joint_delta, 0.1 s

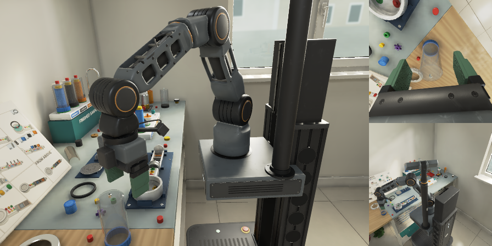R joints -49 24 94 0 62 0, 370 361 146, 0 0 -100, -76 65 0, 79. Torso joints 444. Base. Camera 243 775 427, -1 -94 -35, -100 2 -4

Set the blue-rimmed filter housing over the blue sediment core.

R508521479500499493500
